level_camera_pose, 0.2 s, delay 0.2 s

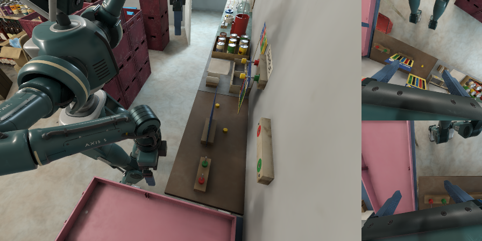R -86 524 270, 0 100 0, 5 0 100, 110. L -8 254 664, 0 100 0, 5 0 100, 110. Base. Camera 706, 0 76 65, 100 0 0
R478631317500600500505500600110 L498564416500600500505500600110 B500500500

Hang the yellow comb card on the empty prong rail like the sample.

B520505404
